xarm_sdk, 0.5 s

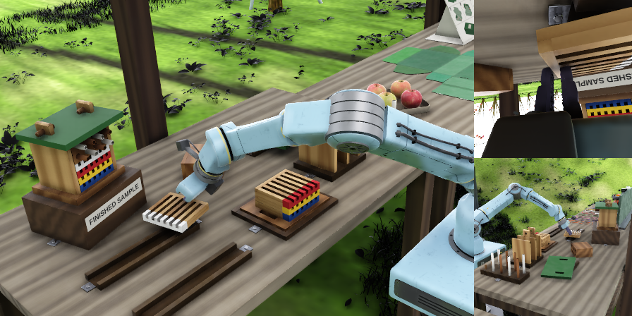R 622 382 66, 56 13 -82, -22 97 1, 9. Base. Camera -295 1087 771, 64 -60 -47, -71 -70 -8
arm.set_servo_cartesian([622.4, 382.1, 65.8, 179.5, 35.3, -167.4])
arm.set_gripper_position(105)
base.move(0.0, 0.0, 0.0)

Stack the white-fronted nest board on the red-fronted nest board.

arm.set_servo_cartesian([602.0, 363.3, 99.9, 179.2, 34.9, -148.9])
arm.set_gripper_position(1)
base.move(0.0, -0.2, 0.0)
